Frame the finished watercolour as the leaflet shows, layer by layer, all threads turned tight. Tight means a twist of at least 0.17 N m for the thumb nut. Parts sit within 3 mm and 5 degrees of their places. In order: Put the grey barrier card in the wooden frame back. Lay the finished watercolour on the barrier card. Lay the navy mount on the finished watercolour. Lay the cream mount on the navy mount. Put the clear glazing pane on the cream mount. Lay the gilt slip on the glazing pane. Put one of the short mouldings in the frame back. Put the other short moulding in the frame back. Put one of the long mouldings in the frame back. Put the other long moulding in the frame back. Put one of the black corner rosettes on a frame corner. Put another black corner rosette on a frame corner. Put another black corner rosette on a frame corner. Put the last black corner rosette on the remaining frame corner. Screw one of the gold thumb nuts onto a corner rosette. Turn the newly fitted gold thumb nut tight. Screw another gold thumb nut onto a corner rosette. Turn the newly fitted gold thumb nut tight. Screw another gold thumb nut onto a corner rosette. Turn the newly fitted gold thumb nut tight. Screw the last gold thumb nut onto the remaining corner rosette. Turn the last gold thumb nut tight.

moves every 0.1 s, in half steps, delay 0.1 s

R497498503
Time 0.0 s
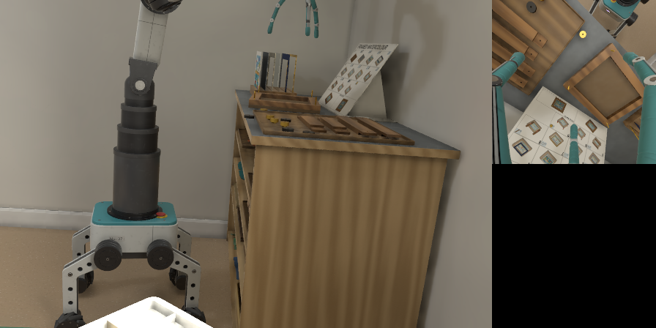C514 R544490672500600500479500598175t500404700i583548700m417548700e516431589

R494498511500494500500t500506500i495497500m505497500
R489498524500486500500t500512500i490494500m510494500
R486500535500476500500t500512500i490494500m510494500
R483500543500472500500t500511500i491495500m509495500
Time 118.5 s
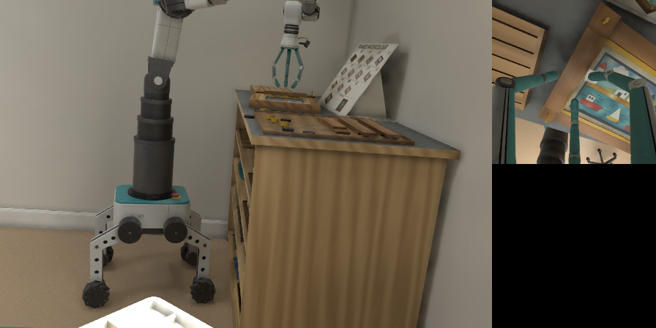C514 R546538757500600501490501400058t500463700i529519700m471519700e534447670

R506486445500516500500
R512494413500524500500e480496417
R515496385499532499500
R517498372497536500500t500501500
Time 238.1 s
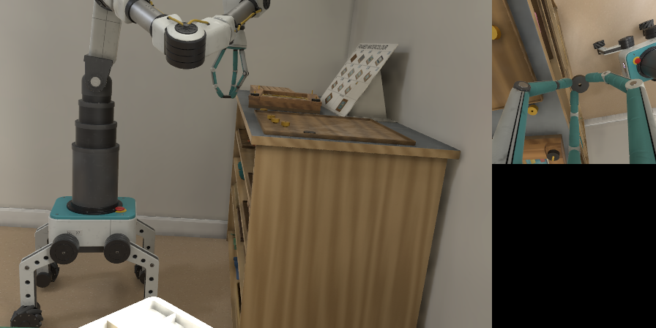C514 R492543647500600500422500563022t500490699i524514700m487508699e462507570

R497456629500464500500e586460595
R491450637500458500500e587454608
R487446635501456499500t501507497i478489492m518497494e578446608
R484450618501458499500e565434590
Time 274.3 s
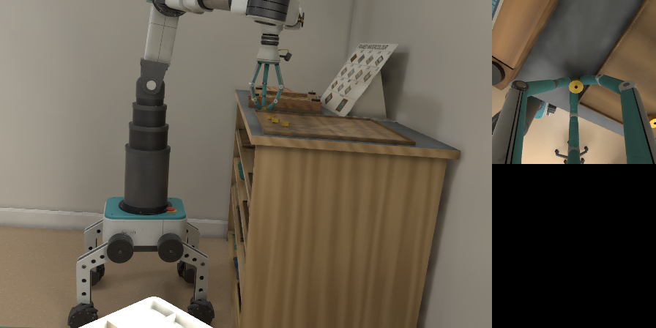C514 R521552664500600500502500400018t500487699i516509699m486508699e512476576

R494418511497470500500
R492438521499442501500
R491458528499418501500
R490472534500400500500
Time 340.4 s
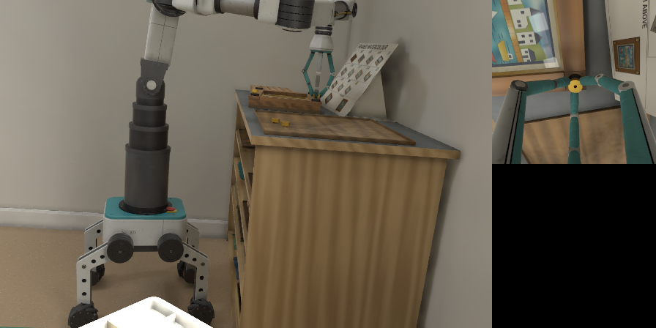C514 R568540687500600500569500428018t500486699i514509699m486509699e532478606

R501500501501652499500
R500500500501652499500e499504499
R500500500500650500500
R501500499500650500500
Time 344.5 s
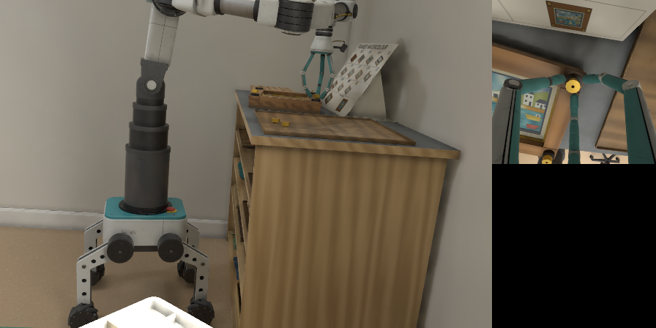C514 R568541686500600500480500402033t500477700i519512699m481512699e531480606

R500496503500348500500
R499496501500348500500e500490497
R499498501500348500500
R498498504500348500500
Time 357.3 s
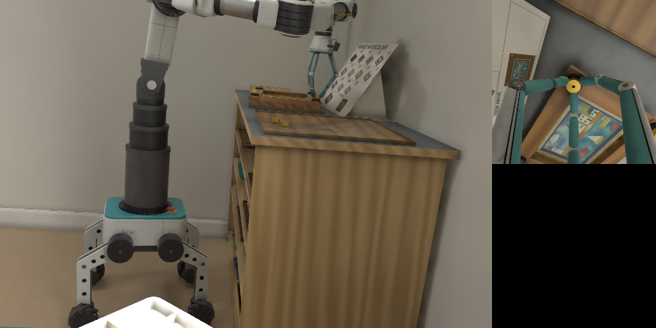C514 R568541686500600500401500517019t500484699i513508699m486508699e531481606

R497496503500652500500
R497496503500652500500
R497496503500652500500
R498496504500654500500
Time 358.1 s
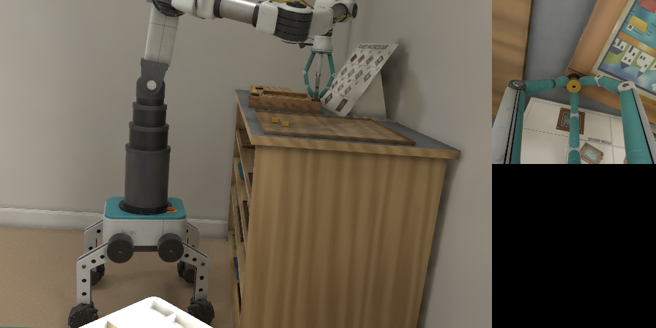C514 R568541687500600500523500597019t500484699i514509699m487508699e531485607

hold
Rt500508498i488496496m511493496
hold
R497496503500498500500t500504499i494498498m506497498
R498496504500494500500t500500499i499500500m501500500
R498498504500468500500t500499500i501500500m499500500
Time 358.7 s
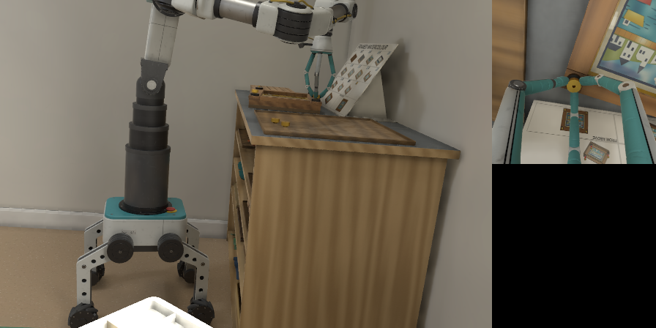C514 R568541687500600500527500596019t500484699i514509699m487509699e531485607

R497498503500422500500t500499500i501501500m499501500e502488496
R496498501499380499500t500499500i502501500m498502500
R496498501499356499500t500498500i503502500m498502500
R496498501500350500500m498502500
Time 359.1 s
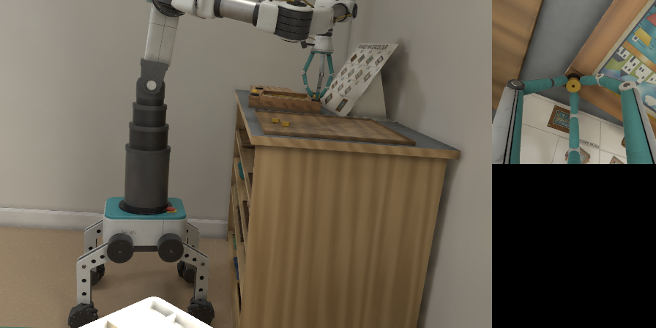C514 R568541687500600500492500600024t500481699i515510699m485510699e531484607

R497496500500348500500i502501500m498501500
R497498500499348501500t500499500m498500500
R497498500500346500500t500499500i501500500m498500500
R497498500500346500500t500499500i501500500
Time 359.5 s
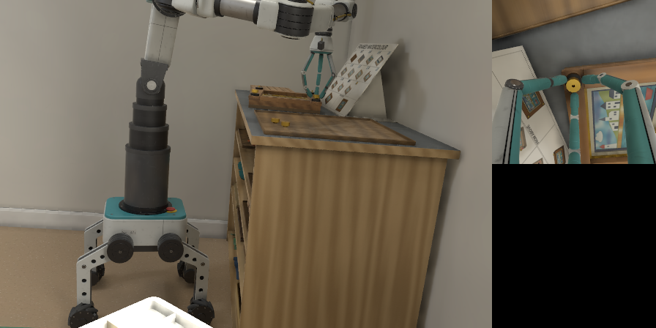C514 R568541687500600500418500558029t500479699i518511699m482511699e532482607

R499496499500348500500t500499500
R499496499500348500500
R499498499499348499500
R499498501500348500500
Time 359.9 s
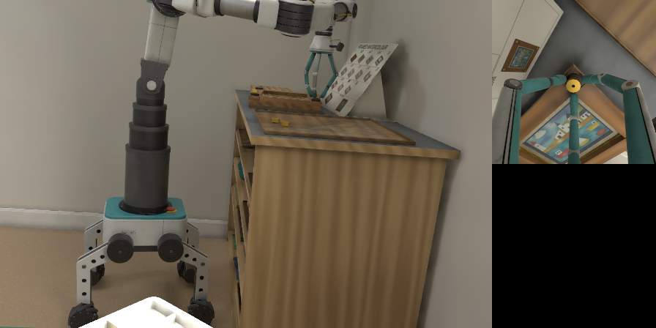C514 R568541686500600500404500473031t500478699i519511699m481511699e532481606

R499498501500348500500
R499496501500348500500
R499498501500346500500
R499496501500346500500
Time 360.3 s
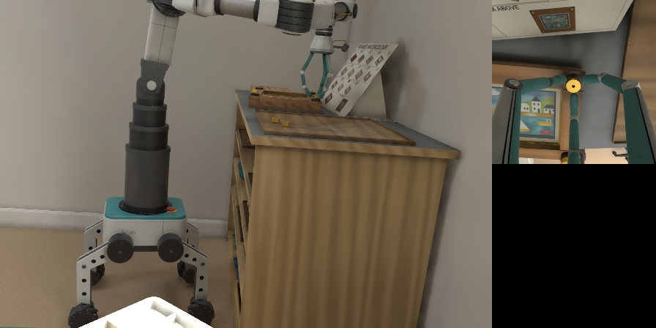C514 R568541686500600500460500409031t500478699i519511699m481511699e532480606

R499498501500346500500e500488497
R500498503500348500500
R500498503500348500500
R499496501500348500500
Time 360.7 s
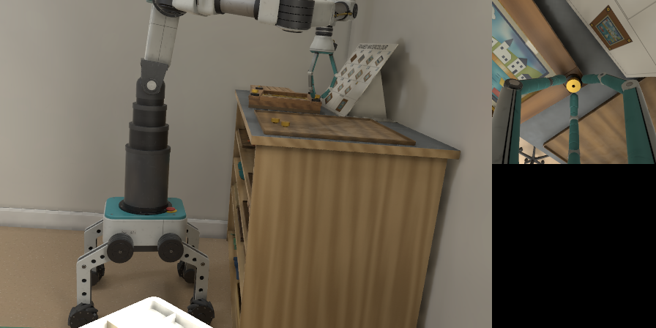C514 R568541686500600500546500411031t500478699i519511699m481511699e532478606

R497496503500348500500
R497498503500348500500
R497498503500346500500
R498498504500346500500
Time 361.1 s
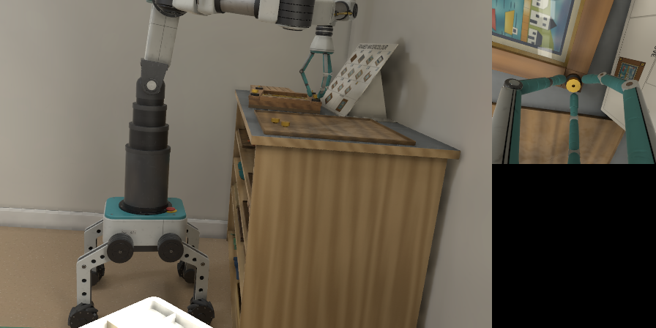C514 R568541686500600500598500479031t500478699i519511699m481511699e532477606

R497498503500346500500
R497498503500374500500
R497498503499422499500
R497496503499466499500
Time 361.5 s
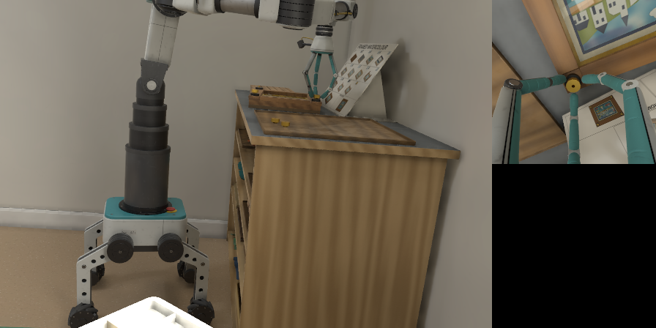C514 R568541687500600500579500561031t500478699i519511699m481511699e532476606

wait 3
R499498501
hold
hold
R500500500
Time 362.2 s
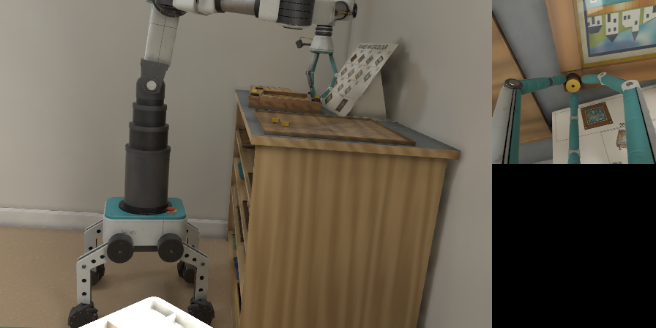C514 R568541687501600500570500572031t500478699i519511699m481511699e532476606

hold
hold
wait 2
Rt500504500i496497500m504497500
hold
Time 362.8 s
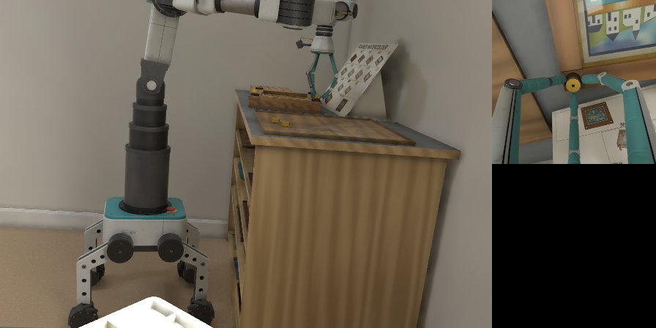C514 R569541687501600500570500572031t500478699i519511699m481511699e532476606

Rt500504500i496498500m504497500
Rt500499500i496498500m504498500
Rt500499500i496498500m504498500
Ri499500500m504498500
Rt500503499i496498498m503498498
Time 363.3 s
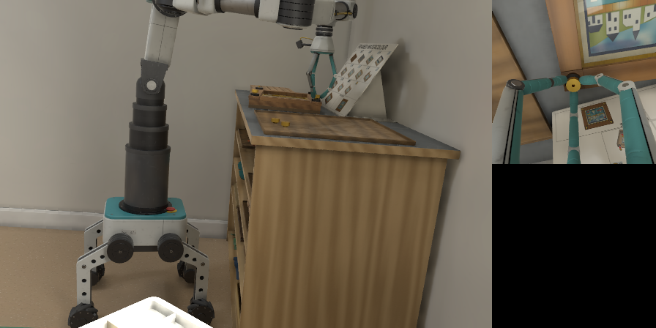C514 R569541687501600500570500572022t500480699i515508700m487507700e532476606

R496498501t500508498i490495496m509495496
Rt500510497i488493495m511494495
Rt500508498
R499496501500526500500
R499496501500574500500
R499496501500618500500
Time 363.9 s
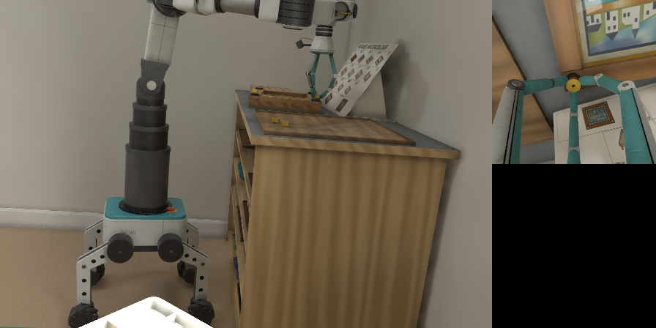C514 R569541687500600500574500567019t500482699i514508699m487507699e532476606

R497496500500644500500e499502499
R497496500500652500500
R497496500501654499500
R497496500501654499500t500510497i486493495m513494495
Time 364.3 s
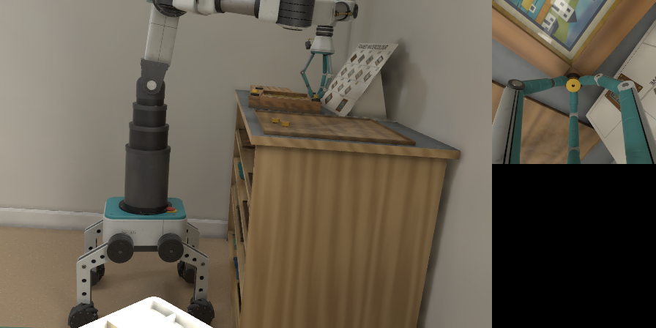C514 R568541686500600499600500493019t500482699i514508699m487507699e532477606

R497496500501654499500t500511497i485493495m515493495
R499496501500654500500t500511496i484492494m515492494
R499496501500654500500
R499496501499654499500m516492494
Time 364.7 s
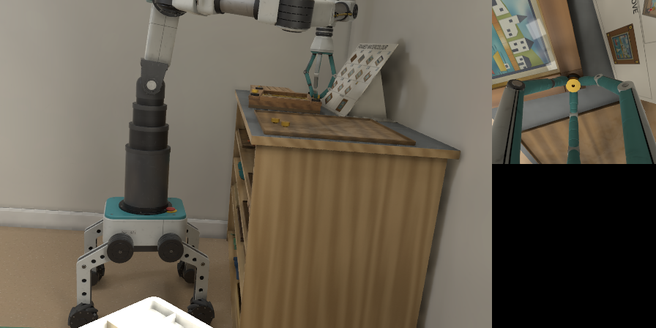C514 R568542686500600500557500418019t500482699i513508699m487507699e532478606

R499496501499654499500t500511497
R499496501499654499500e499502499
R499496501501654499500
R499496501500654497500
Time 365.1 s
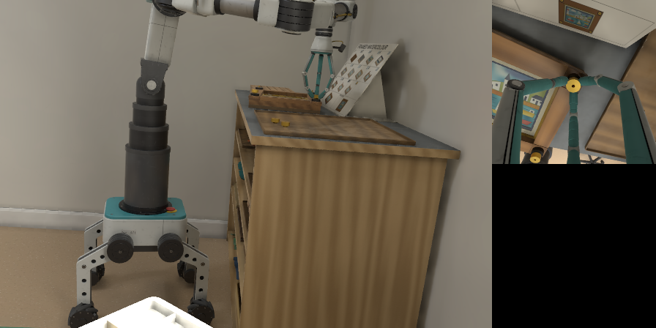C514 R568542686500600500472500404019t500483699i513508699m487507699e532479606

R499496501500654497500
R499496501500654500500m516493494
R499496501500654500500
R499496501500654500500
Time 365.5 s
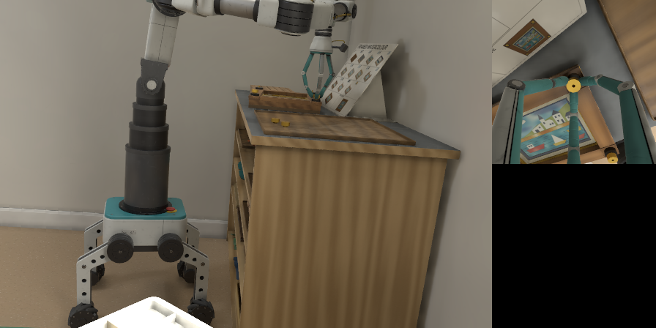C514 R568542687500600500408500461019t500483699i513508699m487507699e531480606

R499496501500654500500
R499496501500654500500
R499496501500654500500
R499496501500654500500
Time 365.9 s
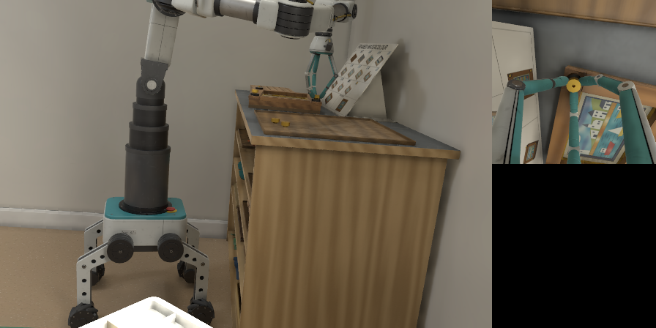C514 R568542687500600500412500548019t500483699i513508699m487507699e531482606

R499496501500654500500
R499496501500654500500e500504500
R499496501500654500500
R499496501500626500500
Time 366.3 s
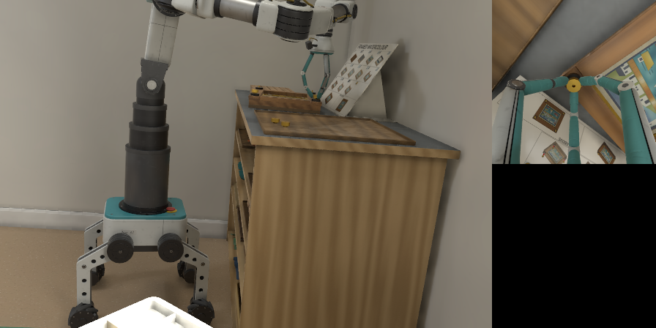C514 R568542687500600500482500598019t500483699i513508699m487507699e531484607

R499496501500580500500t500510497m517493494
Rt500508497i487493495m514495495
Rt500506498i489494496m512496496
Ri488494496m511495496
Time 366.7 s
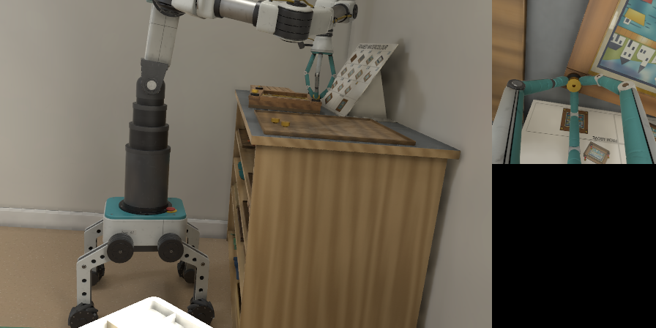C514 R568542687500600500528500596019t500483698i514508699m488508699e531484607

Ri487494496
hold
hold
R496494501
R494494503
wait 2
R494494503500496500500t500506499i489495497m510495497
R494494503500486500500t500502500i496498499m503498499
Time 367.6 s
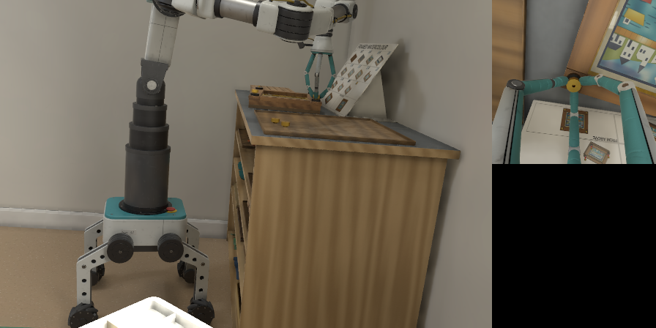C514 R568542687500600500527500596019t500483698i513508699m487508699e531484607

R494494503499446499500t500499500i501500500m500501500
R494496503499400499500i502501500m500501500
R494496503497364500500t500498500i503501500m500502500
R496498501499352501500t500498500i503501500m499501500
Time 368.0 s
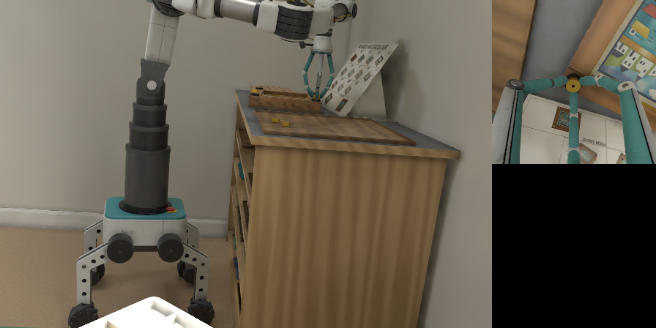C514 R568541687501600500503500600022t500481699i514509700m485509700e531484607

R497498500499348501500t500497500i502501500
R497498500500348500500t500498499m499501499
R496498498500348500500t500499500i502501500m497501500
R496498498500348500500t500501500i502501500
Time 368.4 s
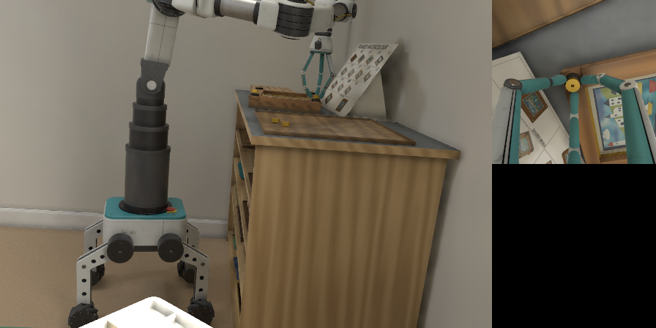C514 R568541687500600500425500566027t500478699i517510700m484510699e532482607

R499496499500348500500t500500501i502501500m497501500
R499496499500346500500
R500498500500346500500
R499498501500346500500
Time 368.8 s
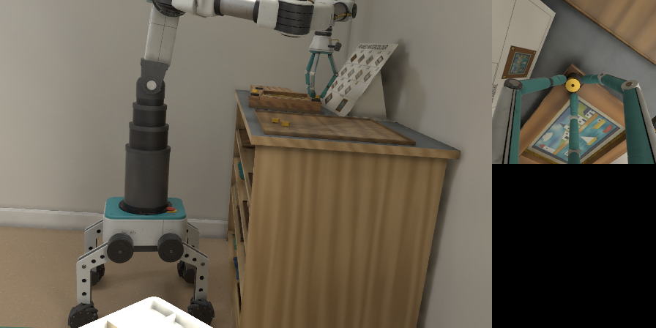C514 R567541686500600500401500484031t500478699i519511700m481511699e531481606

R499498501500348500500
R499496501500348500500
R500498500500348500500
R500498500500346500500
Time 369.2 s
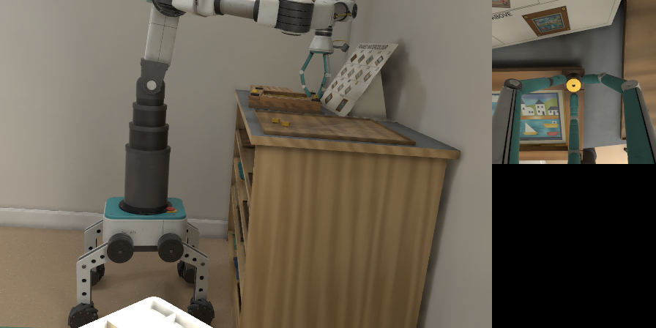C514 R568541686500600500450500414031t500478699i519511700m481511699e532480606

R499498501500346500500
R499496501500348500500e499488496
R500496503500348500500
R500498503500348500500
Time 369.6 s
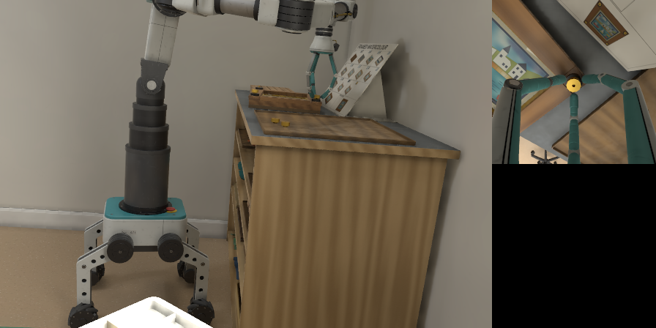C514 R568541686500600500536500407031t500478699i519511700m481511699e532479606

R498498504500346500500
R497498503500346500500
R497496503500348500500
R497498503500348500500
